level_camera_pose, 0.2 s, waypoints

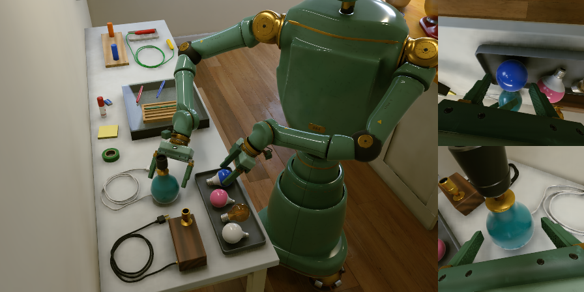R -169 895 906, -28 62 -74, -94 -1 34, 110. L 24 893 934, -61 79 -6, 9 0 -100, 72. Camera 1750, 0 64 77, 100 0 0
R458724476472562426406499534110 L506723484439579494509500400072

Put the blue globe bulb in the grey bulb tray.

R459716487473562426406499534110 L508713484439579494509500400072
